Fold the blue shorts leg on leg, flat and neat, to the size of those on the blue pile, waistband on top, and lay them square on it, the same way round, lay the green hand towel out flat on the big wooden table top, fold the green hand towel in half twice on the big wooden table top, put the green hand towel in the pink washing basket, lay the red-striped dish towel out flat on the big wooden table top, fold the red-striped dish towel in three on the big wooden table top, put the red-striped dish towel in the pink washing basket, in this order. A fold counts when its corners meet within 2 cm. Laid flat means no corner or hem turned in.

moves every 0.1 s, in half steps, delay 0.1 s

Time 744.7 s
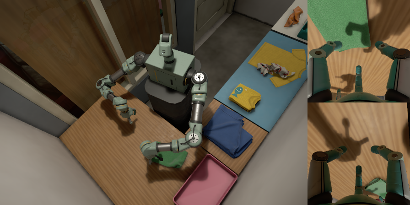C562 R401831389499600500598501478068t500458647i536521647m464521647e357787441 L442835318494600507495507400090t500553647i546473647m454474647e515768324

L475514506502474498500
L483508505500482498500
L491504503500490500500
L497500504
hold
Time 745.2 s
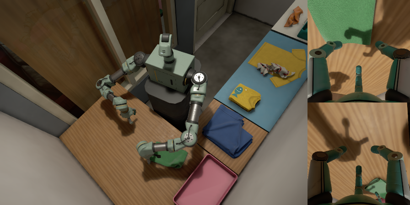C562 R400831389499600500598501478068t500458647i536521647m464521647e357787441 L436838319494600507514508401090t500553647i546473647m454474647e509772326

L502498500500500500500
hold
hold
L502510502
L504524501
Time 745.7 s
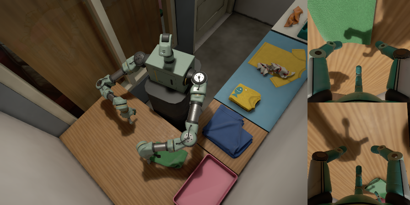C562 R400831389499600500598501478068t500458647i536521647m464521647e357787441 L436838319494600508515508401090t500553647i546473647m454474647e509772326

L504534501
L504536499
L504536501
L504534501
L502522500
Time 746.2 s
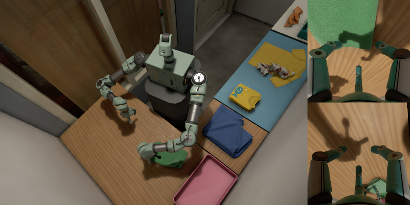C562 R400831389499600500598501478068t500458647i536521647m464521647e357787441 L437846319494600508515508401090t500553647i546473647m454474647e509777327

L502510502
hold
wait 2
L502500500
hold
hold
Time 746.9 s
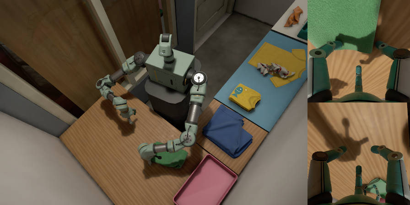C562 R400831389499600500598501478068t500458647i536521647m464521647e357787441 L437849319494600508515508401090t500553647i546473647m454474647e509778328

L502500502
hold
hold
L502500502
hold
hold
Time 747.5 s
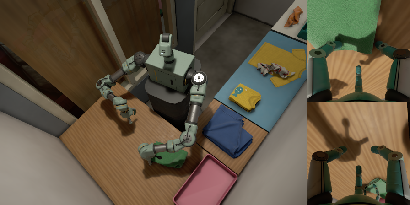C562 R400831389499600500598501478068t500458647i536521647m464521647e357787441 L437849319494600508514508401090t500553647i546473647m454474647e508778328

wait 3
L502500500
hold
L502502502
hold
Li499501500
hold
hold
L504498503t500495500i495502500m504503500
L506498503
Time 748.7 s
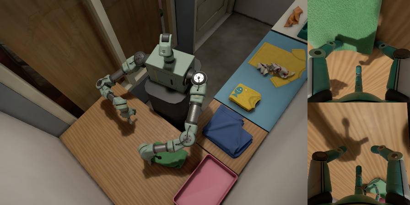C562 R400831389499600500598501478068t500458647i536521647m464521647e357787441 L437850319494600508514508401090t500553647i546474646m454474647e508778328

L508498503t500495500i495502500m504503500
L507498505t500495500i495502500m504502500
L509498506t500495500i495503500m505502500
L509498506t500495500
L509500506t500495500i496502500m504502500
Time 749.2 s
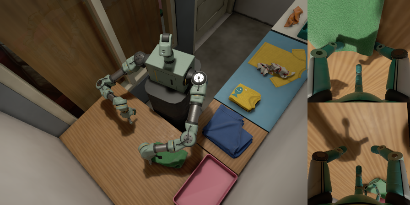C562 R400831389499600500598501478068t500458647i536521647m464521647e357787441 L438850320494600508514508401076t500545647i541476646m461477647e510778328

L507500505t500495500i496502500m504503500
L507500507t500495500i496503500m504503500
L507500507t500495500i496503501m504503500
L507502507t500495500i496503501m505502500
L507502505t500495500i496502500m505502500
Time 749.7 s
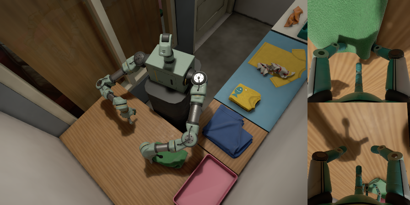C562 R401831389499600500598501478068t500458647i536521647m464521647e357787441 L439850321494600508515508401063t500538647i537479646m466481647e511779327

L509500506t500495500i495502500m505502500
L509500506t500495500i495502500m504503500
L509502508t500495500m504503500
L507502505t500495500i496502500m504503500
L507500505t500495500i496502500m504503500
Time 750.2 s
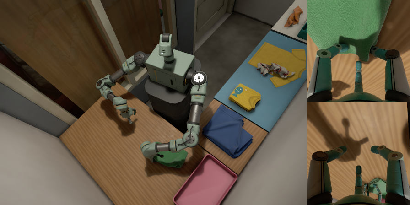C562 R401831389499600500598501478068t500458647i536521647m464521647e357787441 L440850322494600508514508401051t500531647i532482646m472484647e512779327

L507500505t500495500i496502500m505502500
L509502508t500495500m505502500
L509502508t500495500i497502501m505502500
L509500508t500495500i497502501m504503500
L507500507t500495500i497502501m504503500
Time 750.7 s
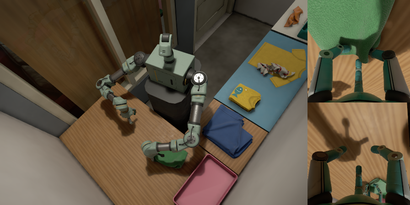C562 R401831389499600500598501478068t500458647i536521647m464521647e357787441 L442850323494600508514508401036t500523647i526485646m479487647e514779327

L507502507t500494500i497502501m504503500
L507502507t500494500i496502501m505503500
L509502506t500494500i496502501m505503500
L509500506t500494500i496502500m505503500
L509502506t500494500i496503500m505503500
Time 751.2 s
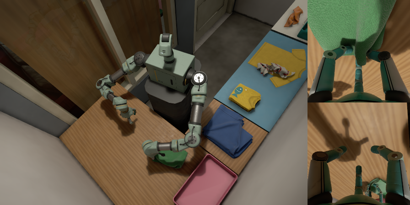C562 R401831389499600500598501478068t500458647i536521647m464521647e357787441 L443850324494600508515508401022t500515647i521488647m485492647e516779327

L507502507t500494499i496503500m505503500
Lt500493499m505503499
L503500505t500493499i497503500m506503499
Lt500498499i496503500m506504499
L504502503m506504499
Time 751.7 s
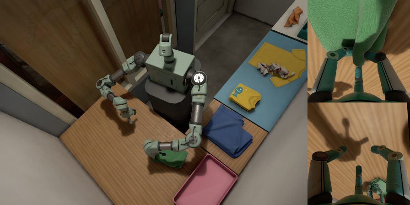C562 R401831389499600500598501478068t500458647i536521647m464521647e357787441 L444850325494600508515508401012t500510648i517490647m489493648e517779326

Li500501500m507505498
L502502502m507505499
Lt500492497i494504497m508505495
Lt500482490i481512489m520512485
Lt500473483i470518479m530518472
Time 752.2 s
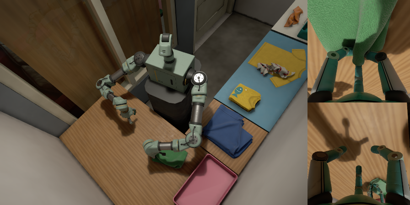C562 R400831389499600500598501478068t500458647i536521647m464521647e357787441 L444850325494600508514508401008t500511647i514491646m493495648e517779326

Lt500471480i468519475m533520468
Lt500472481
Li470518476m532520469
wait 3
L506490503
L508480503
L511464504
L514450502
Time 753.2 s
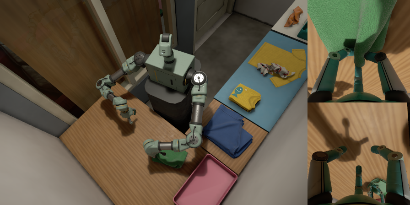C562 R400831389499600500598501478068t500458647i536521647m464521647e357787441 L445848325494600508514508401006t500510647i513492645m494495647e518778326

L520438501
L524430502
L528428501
L531426497498500498500
L534428493497500495500
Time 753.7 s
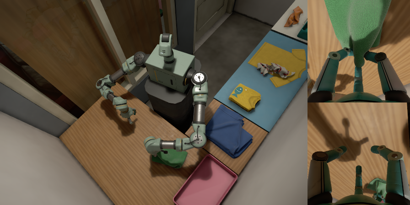C562 R401831389499600500598501478068t500458647i536521647m464521647e357787441 L449834325494600507515508401006t500510647i513492645m494495647e523769323

L536428490495500495500
L539430486495500495500
L541430485495500495500
L543434483495500495500
L548438482495502495500
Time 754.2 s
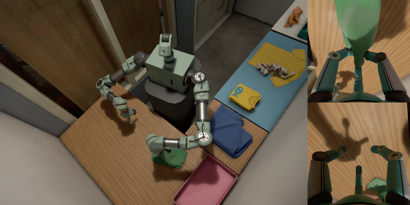C562 R401831389499600500598501478068t500458647i536521647m464521647e357787441 L458819322497600503515503401006t500510647i513492645m494495647e530758322

L550442482
L550446480496500497500
L552450480496500497500
L554454481
L558456481
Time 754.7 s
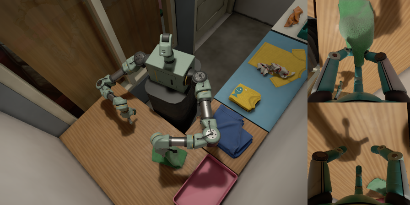C562 R401831389499600500598501478068t500458647i536521647m464521647e357787441 L469808317499600500514500401005t500510647i513492645m494495647e539750322

L560458480
L563458476
L565460474
L567462475
L569466475
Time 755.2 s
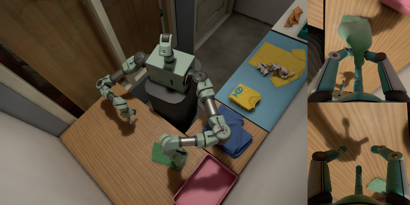C562 R401831389499600500598501478068t500458647i536521647m464521647e357787441 L482799311499600500514500401005t500510647i513492645m494495647e552744324

L571470475
L571476475
L571482475
L569488475
L569492473
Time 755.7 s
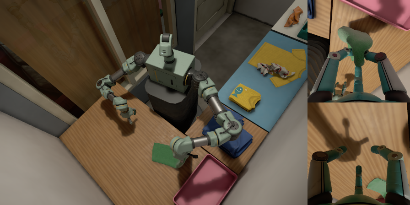C562 R401831389499600500598501478068t500458647i536521647m464521647e357787441 L498795306499600500514500401005t500510647i513492645m494495647e564742328

L569498473
L569500475
L569502475
L569504475
L569508475
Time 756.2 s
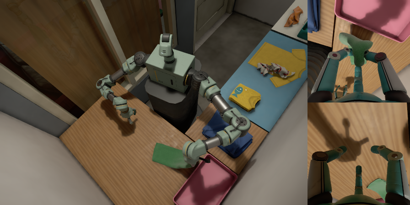C562 R401831389499600500598501478068t500458647i536521647m464521647e357787441 L513795299499600500514500401005t500510647i513492645m494495647e575743333

L565510476
L558512481
L545510485
L532508489
L519504495
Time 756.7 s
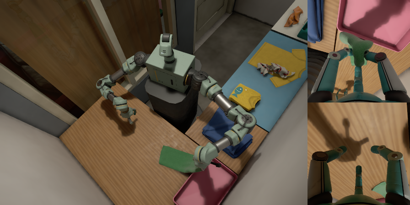C562 R401831389499600500598501478068t500458647i536521647m464521647e357787441 L525798295499600500514500401005t500510647i513492645m494495647e582745337

hold
hold
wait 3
L497494504
hold
hold
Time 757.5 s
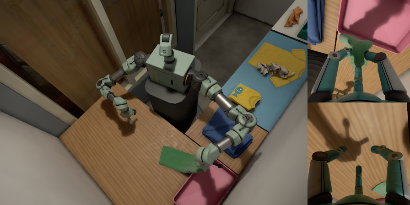C562 R401831389499600500598501478068t500458647i536521647m464521647e357787441 L526799294500600500514500401005t500510647i513492645m494495647e582745337

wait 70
L493490505500500502500
L487480508
L476466512501500506500
L467456517503500509500
L458446519504500511500
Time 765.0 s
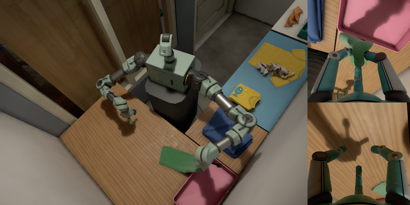C562 R401831389499600500598501478068t500458647i536521647m464521647e357787441 L523795295497600501514501401006t500510647i513492645m495495647e581744336

L454440523506500513500
L452434522506498513500
L449434524506498513500
L449434524506500513500
L447436526506500515500
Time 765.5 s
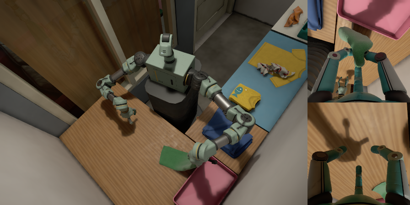C562 R401831389499600500598501478068t500458647i536521647m464521647e357787441 L512783300488599505514506401005t500510647i513492645m495495647e576739335

L447436524506500515500
L447436524506500515500
L447436524506500515500
L449436524506500513500
L449434524504500513500
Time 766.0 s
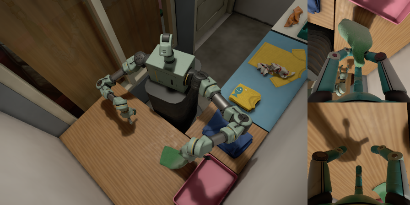C562 R401831389499600500598501478068t500458647i536521647m464521647e357787441 L501769304477597509513512402005t500510647i512492645m495495647e571735333

L449432524506500513500
L447432526506500515500
L447434526506500515500i471518477
L447438526506500515500
L445440525506500515500
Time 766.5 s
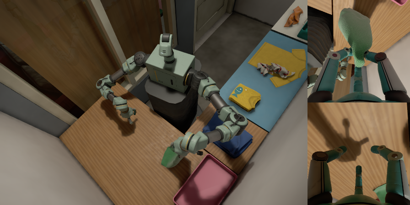C562 R401831389499600500598501478068t500458647i536521647m464521647e357787441 L489755309467594513512518402005t500510647i512492645m495494647e564730331

L445442525506500515500
L443444527504500515500
L443448527504500513500
L440454528504500513500
L438458530504500511500
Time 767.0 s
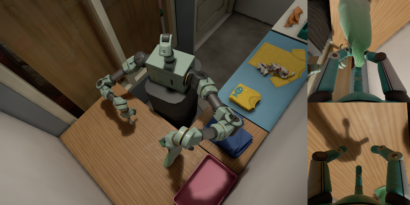C562 R401831389499600500598501478068t500458647i536521647m464521647e357787441 L476743314458589516509522403005t500510647i512492645m495494647e555727329

L438460532504500511500
L438460532504500511500
L435460534504500511500
L434462533504500511500
L431464535504500511500
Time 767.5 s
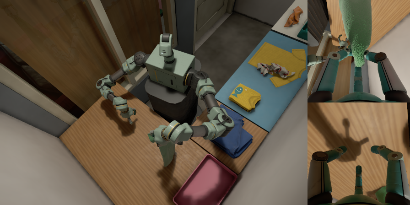C562 R401831389499600500598501478068t500458647i536521647m464521647e357787441 L462735321451585519507526404005t500510647i512492645m495494647e545724328

L431468535504500511500
L431468537504500511500
L429472537504500511500
L429472537502500511500
L433478535502500511500
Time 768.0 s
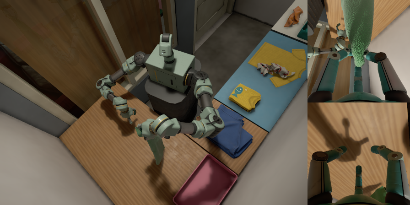C562 R401831389499600500598501478068t500458647i536521647m464521647e357787441 L446728328445580522505530405005t500510647i512492644m495494647e533722328

L442480533503498509500
L453486525503498507500
L466488519
L482492511501500504500
hold
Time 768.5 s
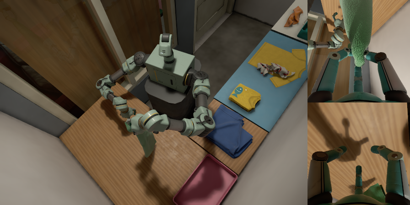C562 R400831389499600500598501478068t500458647i536521647m464521647e357787441 L434725334441577523504532405005t500510647i512492644m495494647e525721328

hold
hold
hold
hold
L504498503
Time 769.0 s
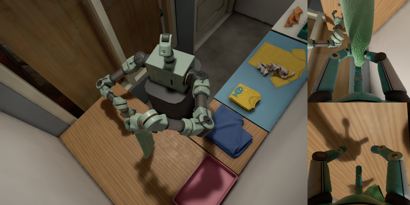C562 R401831389499600500598501478068t500458647i536521647m464521647e357787441 L434725334440577524504532405005t500510647i512492644m495494647e525722328

hold
L506498501
L504498501
hold
hold
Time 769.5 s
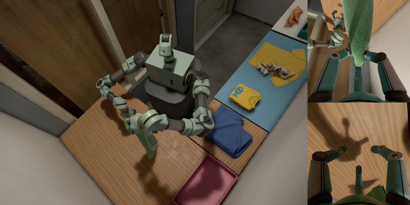C562 R401831389499600500598501478068t500458647i536521647m464521647e357787441 L434725334440577524504532405005t500510647i512492644m495494647e525722328

hold
hold
hold
hold
hold
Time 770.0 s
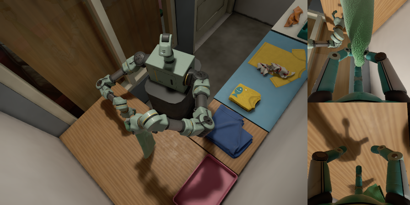C562 R401831389499600500598501478068t500458647i536521647m464521647e357787441 L434725334440577524504532405005t500510647i512492644m495494647e525722328

hold
hold
hold
hold
hold
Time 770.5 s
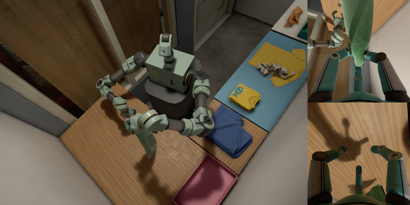C562 R401831389499600500598501478068t500458647i536521647m464521647e357787441 L434725334440577524504532405005t500510647i512492644m495494647e525722328

hold
hold
hold
hold
hold
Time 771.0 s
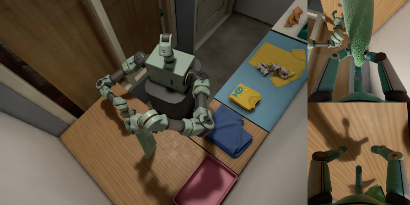C562 R401831389499600500598501478068t500458647i536521647m464521647e357787441 L434725334440577524504532405005t500510647i512492644m495494647e525722328

hold
hold
hold
hold
hold
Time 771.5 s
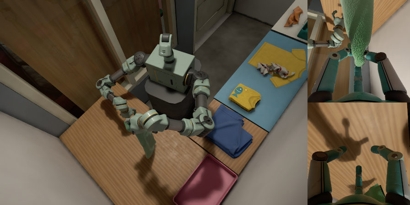C562 R401831389499600500598501478068t500458647i536521647m464521647e357787441 L434725334440577524504532405005t500510647i512492644m495494647e525722328

hold
hold
hold
hold
hold
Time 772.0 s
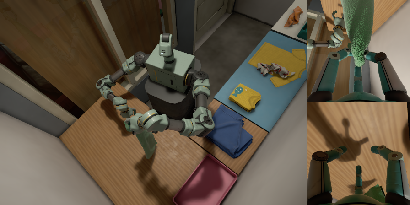C562 R401831389499600500598501478068t500458647i536521647m464521647e357787441 L434725334440577524504532405005t500510647i512492644m495494647e525722328

hold
L508506501
L512516500498500500500
L521530495498500498500
L530540491
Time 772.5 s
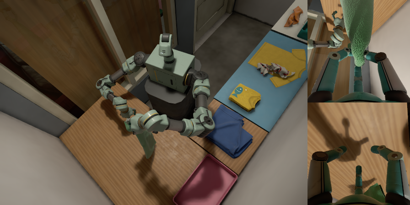C562 R400831389499600500598501478068t500458647i536521647m464521647e357787441 L435727334440577523504532405005t500510647i512492644m495494647e527724327

L543548487499500494500
L554548483497500493500
L562546482495500491500
L566544481495500491500
L564546480496500489500
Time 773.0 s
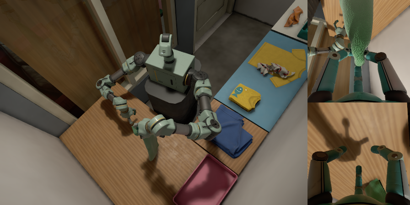C562 R401831389499600500598501478068t500458647i536521647m464521647e357787441 L445738330444580522505530405005t500510647i512492644m495494647e538730325

L562550480496500489500
L558552481496502487500
L558552483496500489500
L556554483496500489500
L556554483496500489500
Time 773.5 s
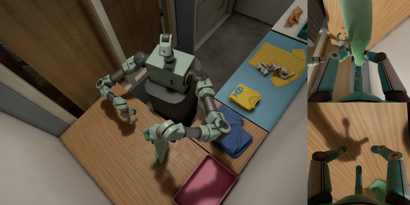C562 R401831389499600500598501478068t500458647i536521647m464521647e357787441 L458749325451585519507526404005t500510647i512492644m495494647e549735325

L554556483496500487500
L554556483496500487500
L553558485494500489500
L553558485494500489500
L553558485494500487500
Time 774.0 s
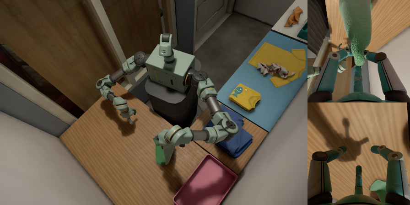C562 R401831389499600500598501478068t500458647i536521647m464521647e357787441 L470762321458589516509522403005t500510647i512492644m495494647e558740327

L553556485496500487500
L551558484496500487500
L549558484494500487500
L547560484494500487500
L547560486494500487500
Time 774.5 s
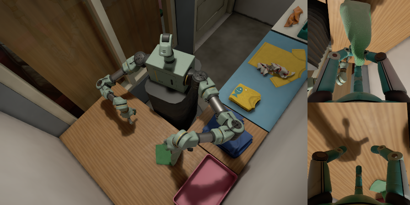C562 R401831389499600500598501478068t500458647i536521647m464521647e357787441 L482776316466593513511518402005t500510647i512492645m495494647e566744329

L543564487496500487500
L540564489496500489500m531521470
L534562492496500489500
L528556492495500491500
L521544495495500493500
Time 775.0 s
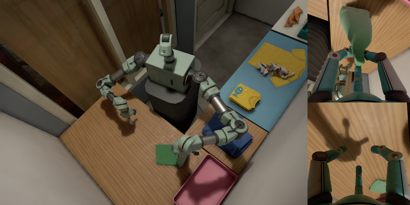C562 R401831389499600500598501478068t500458647i536521647m464521647e357787441 L491790313475596510512514402005t500510647i512492645m495494647e571749330

L515532496497500495500
L508516499
L504506501498500498500
hold
L499498504
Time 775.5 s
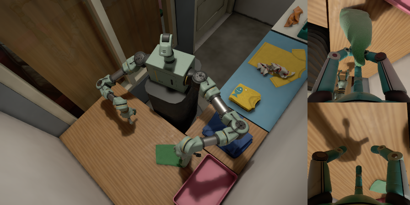C562 R401831389499600500598501478068t500458647i536521647m464521647e357787441 L494796312477597508513512401005t500510647i512492645m495494647e572750331

hold
hold
hold
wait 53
L495486503502500502500
L491474507
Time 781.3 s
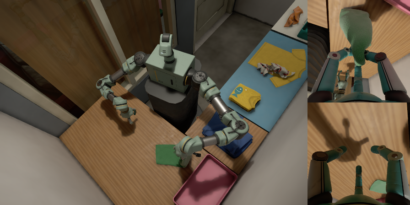C562 R401831389499600500598501478068t500458647i536521647m464521647e357787441 L493796312477597509513512402005t500510647i512492645m495495647e572750331

L482456509503500505500
L476444510503500507500
L467430513503500509500
L463422516504500511500
L459416517504500511500
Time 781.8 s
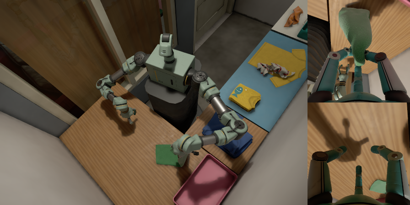C562 R401831389499600500598501478068t500458647i536521647m464521647e357787441 L488784314472596511512515402005t500510647i512492645m495495647e568746330

L456416519506500513500
L454420519504500511500e465464492
L452422520506500511500
L450424520504500511500
L450424520506500513500
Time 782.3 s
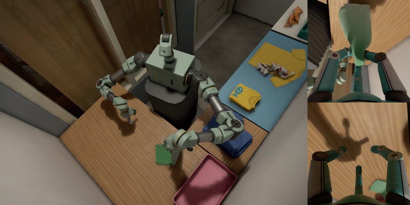C562 R401831389499600500598501478068t500458647i536521647m464521647e357787441 L477767318464592515511520403005t500510647i512492645m495494647e561739328

L448426522504500513500
L446424521506498513500
L441424523504500513500
L439422522504500513500
L439422524504500513500
